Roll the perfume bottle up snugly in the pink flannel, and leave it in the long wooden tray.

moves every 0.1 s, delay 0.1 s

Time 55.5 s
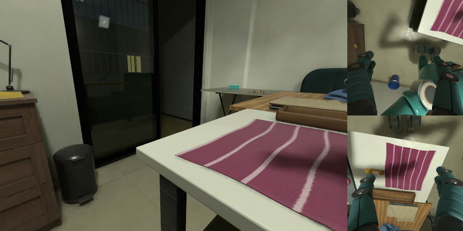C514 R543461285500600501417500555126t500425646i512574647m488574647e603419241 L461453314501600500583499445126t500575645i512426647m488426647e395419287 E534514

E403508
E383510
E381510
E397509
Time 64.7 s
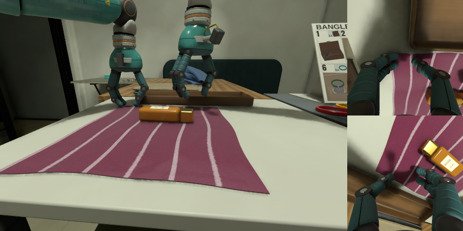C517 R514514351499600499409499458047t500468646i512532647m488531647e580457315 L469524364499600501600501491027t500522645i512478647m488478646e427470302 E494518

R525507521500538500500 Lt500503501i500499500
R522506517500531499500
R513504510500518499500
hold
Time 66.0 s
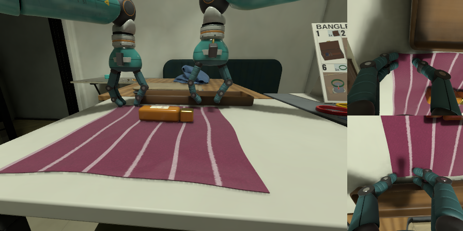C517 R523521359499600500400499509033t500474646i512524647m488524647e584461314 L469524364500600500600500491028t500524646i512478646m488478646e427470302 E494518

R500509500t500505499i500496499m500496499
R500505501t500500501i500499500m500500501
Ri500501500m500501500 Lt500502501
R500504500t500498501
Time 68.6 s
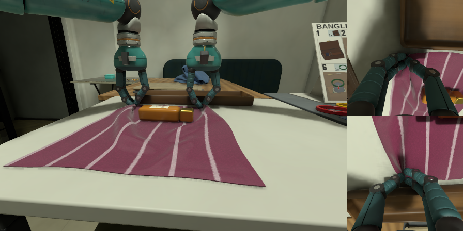C517 R519522358500600502400500510000t500492646i512505648m488505648e582461315 L473523362500600502600500491000t500508647i512494648m488496648e427469301 E494518

R498472473514500498500t500526485i500480489m500481489 L496473474514500499500t500479489i500514493m500515492
R498476468515500498500e518480491 L495476469515500498500t500473485i500519490m500520489
R498480466516500498500e514480491 L495480466515500498500i500518490
R498484465516500498500m500482491 L495484465516500498500t500477486m500516491
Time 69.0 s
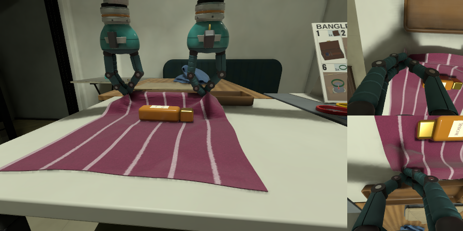C517 R519511348502598521400500509000t500495646i512504647m488504646e589453311 L471512353502598522600500491000t500504645i512496647m488500646e410466296 E494518

R497488464517500498500 L495489465517500499500
R497494467518500498500 L496495468518500499500
R497501470518500497500 L497502471518500499500
R497505473517500497500 L497505474517500499500
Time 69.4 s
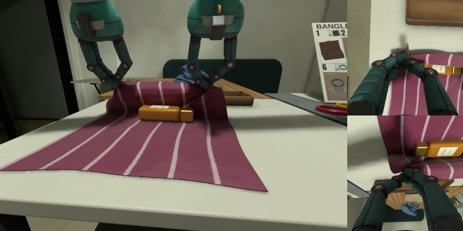C517 R518506334504589546400499509000t500495646i512505647m488504646e591448310 L469506339504589546600500491000t500502645i512496646m488500646e396464288 E494518

R498504477515501498500 L498504477515501498500
R499503486509501499500 L499502486509501499500
L499501495503500500500
hold
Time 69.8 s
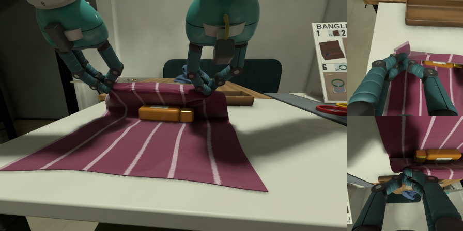C517 R517507325506577564400499510000t500495645i512505647m488504646e584449313 L469507330506577564600500490000t500502644i512496647m488500646e390467283 E494518

hold
hold
hold
hold
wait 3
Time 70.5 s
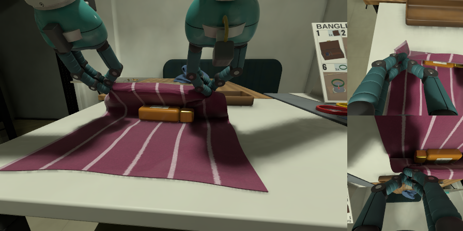C517 R517507325506577564400500510000t500495645i512505647m488504646e584449313 L469507329506577564600500491000t500501644i512496647m488500646e390467283 E494518

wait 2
R500500499t500519489i500484492m500486493 L500500499t500484490i500514492m500511493
R500500498t500503495i500498496m500500497 L500500498t500500497i500501497m500497498
R499500496t500487499i500513499m500514500 L500500496t500514501i500488499m500489500
R499500493499500500500t500482501i500517500m500518501 L499501494499500500500t500521502i500484500m500484501
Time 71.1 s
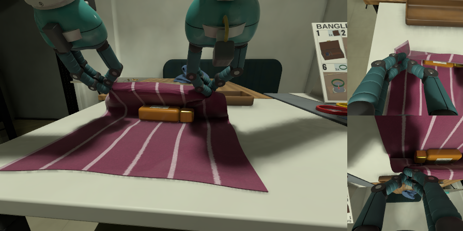C517 R517507324506577564400500510000t500495645i512505647m488504646e583449313 L469507329506577564600500490000t500502644i512494647m488499645e390467283 E494518

R499504488494500501500t500479502i500519501m500519502 L499505489494500500500t500521502i500482500
R498509484488500501500t500489501i500511501m500511501 L499509484487500501500i500489500m500486501
R498513482484500502500t500496500i500504500m500504500e505502499 L498512482484500502500t500505500i500496500e502499502
R498513481483500502500t500501500 L498512480483500502500e503498502
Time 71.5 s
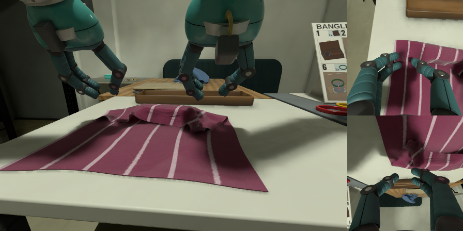C517 R517509319506582557400500510029t500476646i512522647m488522647e583450313 L468510324506582556600500491025t500523645i512478646m488484646e390467283 E494518

R499510476482500502500i500499500m500499500 L496510475482500502500t500499500
R500508471482500502500 L493507471482500501500
R501507468482500502500 L490507469483500501500
R501506466483500502500 L490506467483500502500
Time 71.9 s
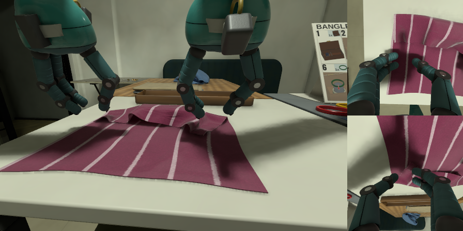C517 R517514309503594534400500510029t500477646i512522647m488523647e586451312 L466514313503594534600500490028t500523645i512477646m488478646e390467283 E494518

R501506465483500502500 L490506467482500502500
R502507467483500502500 L490507468483500502500
R501511473486500502500 L491512474486500501500
R500516479490500501500 L494516480490500501500
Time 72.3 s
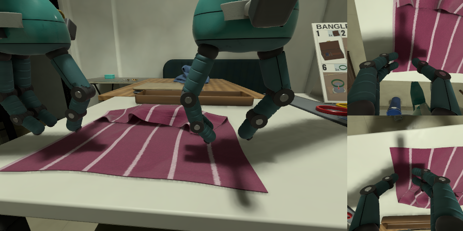C517 R517517294501600509400500510028t500477646i512522647m488522647e588454312 L462517299501600509600500490028t500523645i512477646m488478646e387467280 E494518

R500517488 L497517489
R500514496498500500500 L499514496498500501500
R500508499 L500508499
R500503500
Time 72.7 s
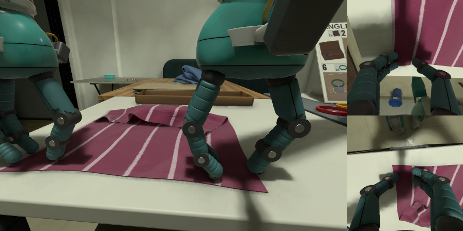C517 R518523287500600500400500510028t500477646i512522647m488522647e588460313 L460524293500600500600500490028t500523645i512477646m488478646e386470279 E494518

hold
Li500501500
Rt500504500i500496500m500495500 Lt500497500i500504500m500503500
R500501500t500505500i500495500 L500502500t500496500m500504500
R499501500t500505500i500495500m500495500 L501502500i500505500
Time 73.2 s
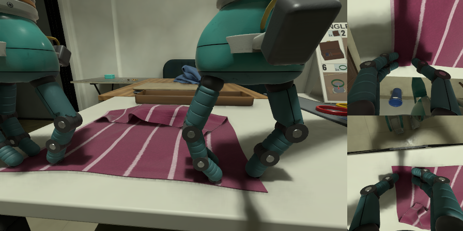C517 R517524287500600500400500510025t500479646i512521647m488521647e588460313 L460524293500600500600500490026t500522645i512479646m488479646e386471279 E494518

R498502501t500505500i500495500m500494500 L502502500t500496500i500504500m500504500
R497502501t500505500i500494500m500494500 L503502500t500496500i500504500m500504500
R497501501t500505500m500494500 L503502500t500496500i500504500m500504500
R497501501t500505500i500495500m500494500 L504502500t500496500i500504500m500504500
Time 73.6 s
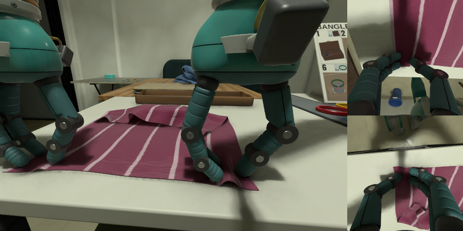C517 R516524288500600500400500510014t500485646i512515647m488515647e587460313 L461524293500600500600500490017t500518645i512484646m488484646e387471280 E494518

R497502501t500505500i500494500m500494500 L504502500t500496500i500504500m500504500
R497502501t500505500i500495500m500494500 L503502500t500497501i500504501m500504501
R498501501t500505500i500495500m500494500 L503502500t500497501i500504501m500504501
R498501501t500505500i500495500m500494500 L504502500t500497500i500504500m500504500e502498503
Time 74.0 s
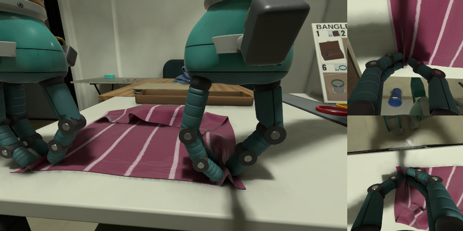C517 R515524288500600500400500510002t500490646i512510647m488510647e586461314 L463524293500600500600500490008t500513645i512488646m488488646e389472281 E494518

R498502501t500505500i500495500m500494500e497497501 Lt500496500i500505500m500505500
Rt500505500i500495500m500494500 L502502500t500496500i500505500m500505500
R499502500t500501499i500494499m500494499 Lt500496500i500505500m500505500
R500502500500500500500t500503499i500497499m500497499 Lt500496500i500505500m500505500
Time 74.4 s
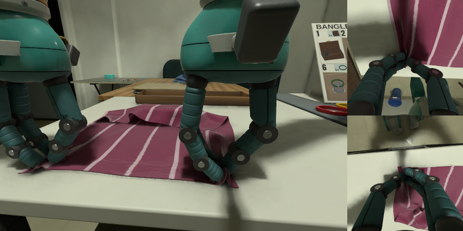C517 R514524288500600500400500509000t500493647i512506648m488506648e584460314 L464524292500600500600500490000t500510645i512492647m488493647e389471282 E494518

Rt500512494i500491496m500490495 Lt500495500i500506500m500506500
R501500502t500521489i500485492m500484492 L500501502t500499500i500506500m500506500
R502491508t500526485i500480490m500479489 L500492508t500494498i500505498m500505498
R503479516i500481490m500480489 L500481516t500485493i500512494m500512494
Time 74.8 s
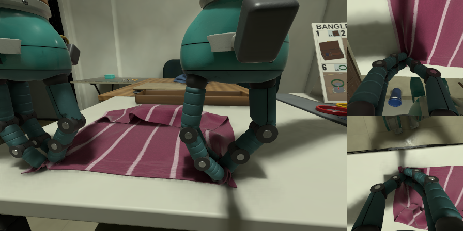C517 R514523288500600500400500509000t500493646i512505647m488505647e584459314 L464523293500600500600500490000t500509646i512496648m488496648e390470282 E494518

R504471525 L501472525t500477488i500517491m500517491
R505469531 L502469532t500477486i500517490m500517490
R506469535 L503468536
R505469537 L503468537t500480488i500516491m500516491
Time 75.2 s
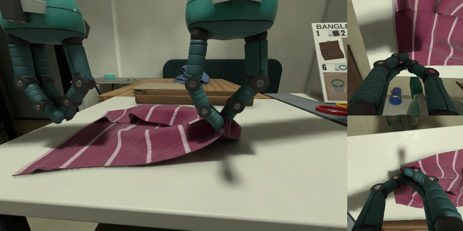C517 R516511300500600500400500509000t500494646i512505647m488505647e590453311 L464512304500600500600500490000t500503644i512500646m488500646e392465284 E494518

R505470536 L503469536500500499500t500494498i500503498m500503498e513477508
R505471536 L503470536t500494497e513474507
R505476539 L503475539t500496498i500502499m500502499e517480509
R505483542 L504484542t500497498i500502499m500502499e520484511
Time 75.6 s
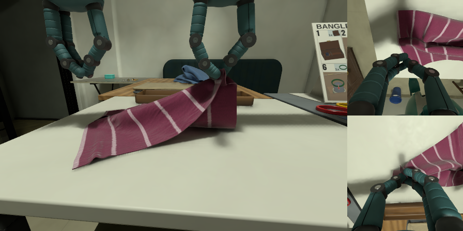C517 R518498315500600500400500509000t500494646i512505647m488505647e592448309 L466498320500600499600499490000t500503645i512498646m488498646e398456288 E494518

R505497544 L504497544t500499499i500501499m500501499e521488511
R505511543500500500500 L504510544t500501500i500499500m500499500e523498512
R505519539 L503518540e521508512
R504525534 L503525533t500499500e516513509
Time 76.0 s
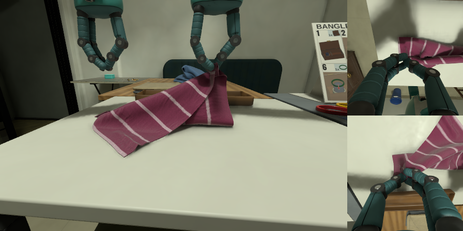C517 R519498334500600499400500509000t500494646i512505647m488505647e591449310 L467498339500600499600500490000t500505645i512497646m488497646e407452293 E494518

R503529527 L502530526t500499499
R502529521 L502530521
R502529514 L501530514
R501528508e500510501 L501528508i500501500m500501500
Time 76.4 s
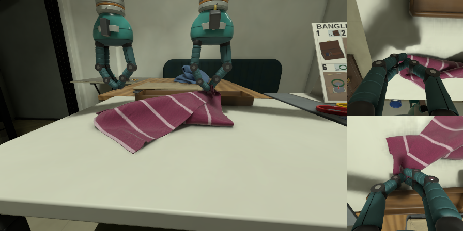C517 R520510345500600499400500509000t500494646i512505647m488505647e588456312 L468511350500600499600500490000t500505644i512497646m488497646e414458297 E494518

R501526504 L500526505
R500522502 L500523503t500499500
R500514501 L500514501
R500505501 L500505500m500501499
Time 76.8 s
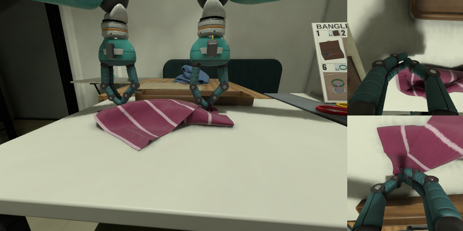C517 R521521347500600499400500509000t500494646i512505647m488505647e588460313 L468521352500600500600500490000t500505644i512497646m488497646e415464298 E494518

Lm500500499
hold
hold
L500488497
L500475494500499500500t500504500i500496500m500496501
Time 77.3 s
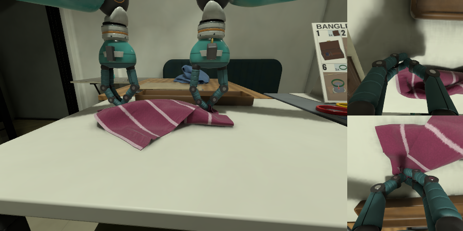C517 R521521347500600500400500509000t500494646i512505647m488505647e588461313 L468521351500600500600500490000t500505644i512497646m488496646e415464298 E494518

L501465489500498500500t500513501i500487500m500487501
L504465483500494500500t500517501m500486501
L512474473500484501500t500516501i500483501m500484501
L520487463500474501500m500490500
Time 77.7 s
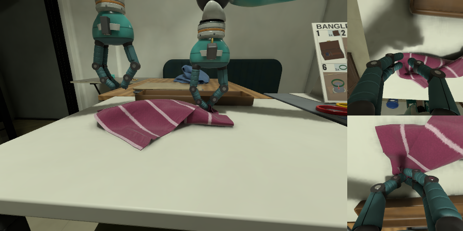C517 R521521347500600500400500509000t500494646i512505647m488505647e588461313 L469507346500600500600500498014t500517645i512487646m488486647e413458297 E494518

L524495458500470500500i500493500
L525497457500468500500t500501500
L525501458499469500500
L524506462499471500500
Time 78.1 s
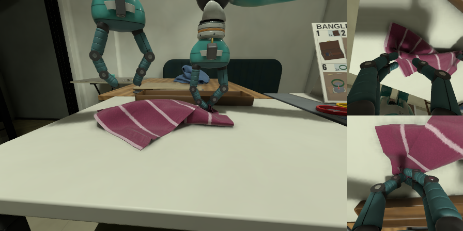C517 R521521347500600500400500509000t500494646i512505647m488505647e588461313 L480505328500600501591500541028t500524646i512478647m488478647e412455296 E494518

L521514468500475500500e507501503
L518521473500479500500
L515522478499483500500
L512518483499486500500
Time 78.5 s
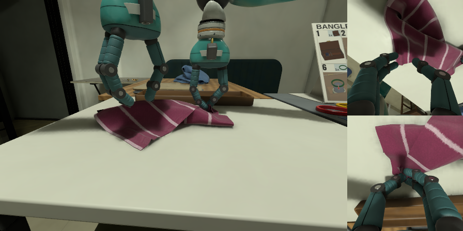C517 R521521347500600500400500509000t500494646i512505647m488505647e588461313 L488512314499600500572500569028t500524646i512478647m488478647e415456297 E494518

L507510490500492500500
hold
hold
hold
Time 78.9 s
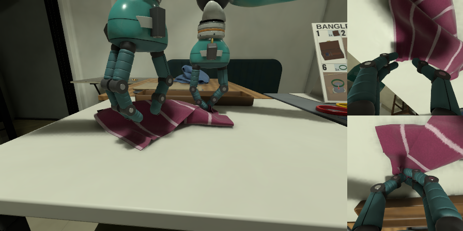C517 R521521347500600500400500509000t500494646i512505647m488505647e588461313 L491515310499600500565501576028t500524646i512478647m488478647e417458298 E494518

L502503500
L503506500
L503511500
L503515500
L502517500
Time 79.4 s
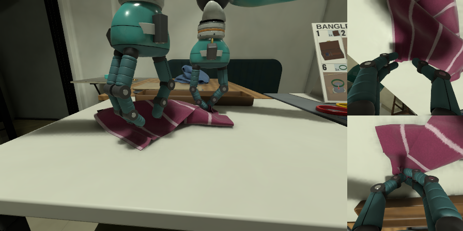C517 R521521347500600500400500509000t500494646i512505647m488505647e588461313 L492518310499600500565501576028t500524646i512478647m488478647e417460299 E494518

L501515500
L500511500
L500507500
hold
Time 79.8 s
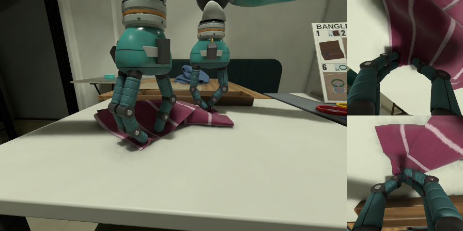C517 R521521347500600500400500509000t500494646i512505647m488505647e588461313 L492524310500600499565501576028t500524646i512478647m488478647e418464299 E494518

hold
L499503500500500500500
hold
hold
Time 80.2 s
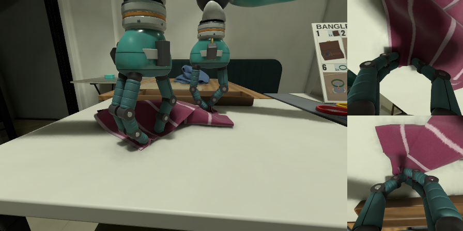C517 R521521347500600500400500509000t500494646i512505647m488505647e588461313 L492524311500600500565500576028t500523645i512478647m488478646e418464299 E494518

L500502501500500500500t500495500i500505500m500505500
hold
L501502502
L501502503t500495500i500505500m500504500
L501502503t500496500i500505500m500504500
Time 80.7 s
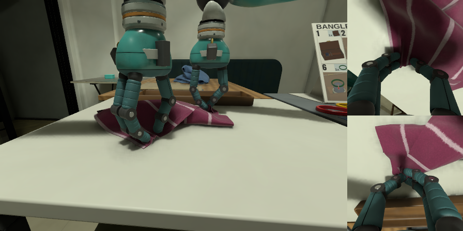C517 R521521347500600500400500509000t500494646i512505647m488505647e588461313 L493524311500600500565500576020t500519645i512482646m488482646e418464299 E494518

L502502503t500496500m500504500
L502502503t500496500i500505500m500504500
L501502504t500496500i500505500m500504500
L501502504m500504500
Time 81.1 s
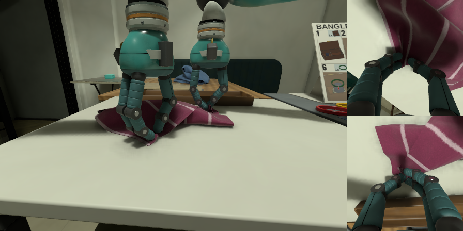C517 R521521347500600500400500509000t500494646i512505647m488505647e588461313 L494524312500600500565500576010t500514645i512487646m488486646e419464299 E494518

L502502503t500497501i500504501m500504501
L502502502t500497501i500504501m500504501
L501502502t500497501i500504501m500504501
Lt500496500i500506500m500505500
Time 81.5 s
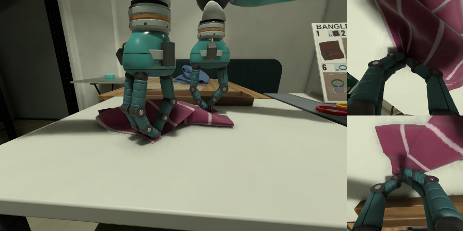C517 R521521347500600500400500509000t500494646i512505647m488505647e588461313 L494524313500600500565500576001t500509645i512491647m488490647e420464300 E494518

Lt500495500i500506500m500506500
Lt500494499i500507499m500506499
L499501501t500497499i500503499m500503499
L495492502500502500500t500488494i500511495m500510495
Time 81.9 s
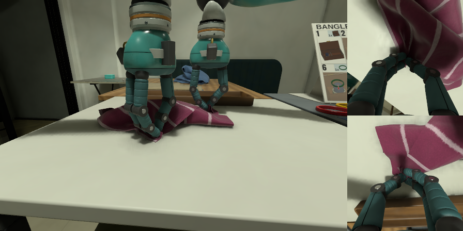C517 R521521347500600500400500509000t500494646i512505647m488505647e588461313 L494524314500600500565500576000t500508647i512494648m488493648e420464300 E494518

L491480503500505500500t500480489i500517491m500517492
L488470506500508500500t500475485i500521489m500520490
L486466509500511500500
L485464514500514500500
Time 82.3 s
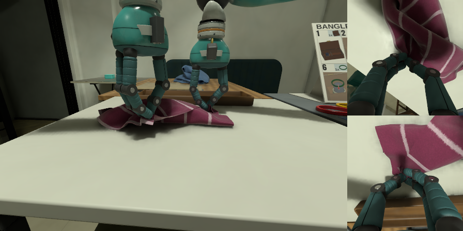C517 R521521347500600500400500509000t500494646i512505647m488505647e588461313 L490515316500600500572500570000t500507646i512496647m488495646e417460299 E494518

L485466519500516500500
L484470526499519500500
L484475530499521500500
L486482529500519500500
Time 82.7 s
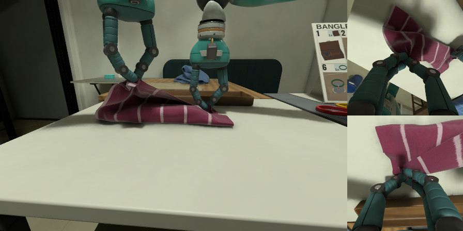C517 R521521347500600500400500509000t500494646i512505647m488505647e588461313 L483501325500600500587500549000t500507646i512497647m488496646e414454297 E494518

L488488524500516500500
L493494514500509500500
hold
hold
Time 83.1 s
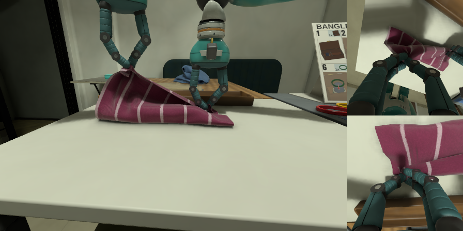C517 R520521347500600500400500509000t500494646i512505647m488505647e588461313 L479496333501600500595499532000t500507646i512497647m488496646e414452297 E494518

hold
hold
L496506510500506500500
L492513521500512500500
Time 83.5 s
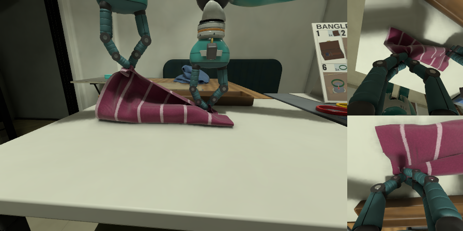C517 R521521347500600500400500509000t500494646i512505647m488505647e588461313 L479497334501600500595499531000t500507646i512497647m488496646e414452297 E494518

L490520528500515500500
L489522529500517500500
L489526526500516500500
L490528521501514500500
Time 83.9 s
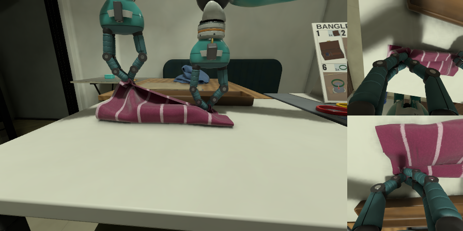C517 R521521347500600500400500509000t500494646i512505647m488505647e588461313 L475505345501600499600499509000t500507646i512497647m488496646e416456298 E494518

L492528515501511500500
L494527510501508500500
L497525505500506500500
L498522504500505500500
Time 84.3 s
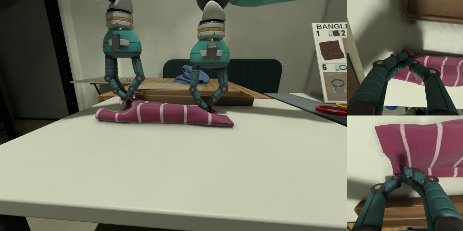C517 R521521347500600500400500509000t500494646i512505647m488505647e588461313 L472517351501600500600499494000t500507646i512497647m488496646e417462299 E494518

L498513502
hold
hold
hold
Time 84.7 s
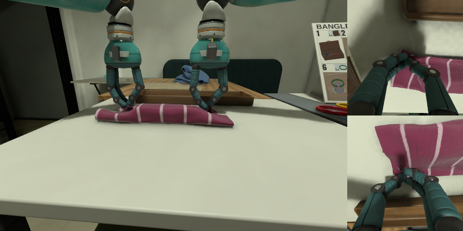C517 R521521347500600500400500509000t500494646i512505647m488505647e588461313 L472522352501600500600499490000t500507646i512497647m488496646e417465299 E494518

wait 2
R501499500 L500499500
R501496500t500517490i500489493m500488493 L500497500t500481489i500514492m500513493
R500492500t500493498i500511499m500511499 L500492500t500497496i500499497m500499498
R500487500t500469500i500532500m500532500 L500487501t500512499i500485499m500486500e501489500
R500479502i500530501 L500482502t500517500i500482500m500482500
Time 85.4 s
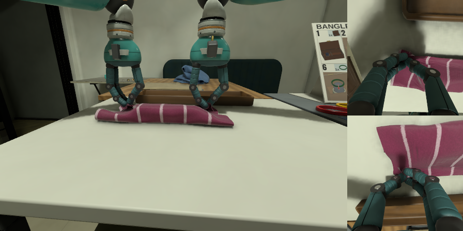C517 R521520347500600500400500509000t500494645i512506646m488506647e588460313 L472520352501600500600499491000t500507645i512497647m488495646e417465299 E494518

R498473503500497500500t500472501i500525501 L499478501t500518501i500481501m500482501
R489479498500482500500t500484499i500516499m500516499 L492473499t500509501i500490501m500490501
R479488491500466500500 L483470495m500497500
R474495487500458500500e484499505 L472474490
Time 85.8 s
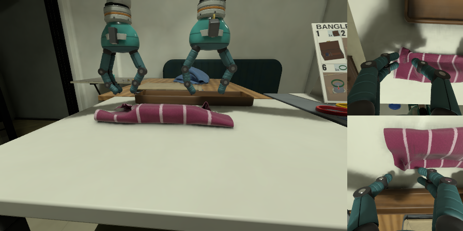C517 R519511347500600500400500499058t500461646i512537647m488536647e586457313 L470511352501600500600499491028t500524645i512478647m488478646e417459298 E494518

R474498487500456500500i500502500e483500505 L465479486
R475500487500455500500e482500505 L461482484
R475499487500454501500e483499504 L461483484
R475499487499455501500 L462484484
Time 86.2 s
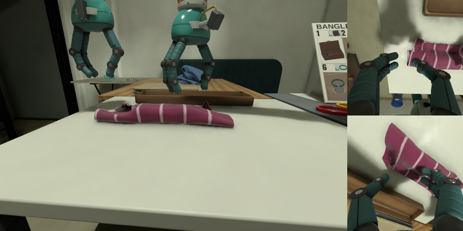C517 R508509341500600500421500439068t500457645i512542647m488542647e579456315 L456501347501600500600499491028t500524646i512478647m488478646e405454292 E494518

R475499487500456500500 L464484485
R477500488500460500500 L470487487
R480499489500467500500 L477489490
R488500494500480500500 L488494495
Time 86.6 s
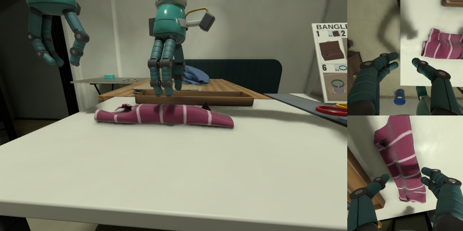C517 R498509335500600500473500404068t500457645i512542647m488542647e571457317 L441494340501600500600499491028t500523646i512478647m488478646e393452284 E494518

R496500498
hold
hold
R500508499500499500500t500504500i500496500m500496500
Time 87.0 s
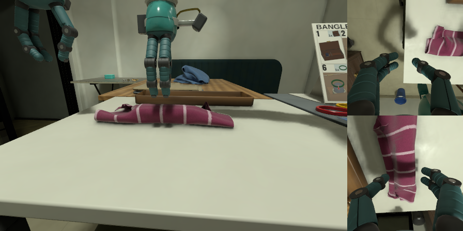C517 R495509334500600500491500400068t500457645i512542647m488542647e568458317 L438493339501600500600499491028t500523646i512478647m488478646e391451282 E494518

R500516498500497500500t500512500i500488500m500488500
R500524498t500512500i500488500m500488500
R500526499500499500500t500512500i500488500m500488500e503511500
R500522499t500502500i500498500m500498500e502508500
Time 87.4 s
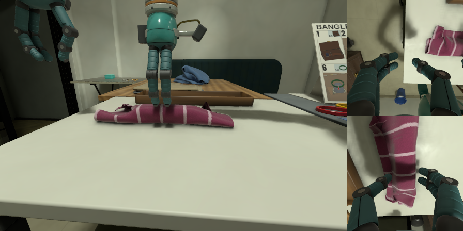C517 R495515333501600500493500400051t500465645i512534647m488534647e568461317 L438493339501600500600499491028t500523646i512478647m488478646e391451282 E494518

R500515500t500510498i500492498m500492498
Rt500505500i500495500m500495500
R500502500t500509498i500493499m500493499
Rt500517495i500487497m500487497
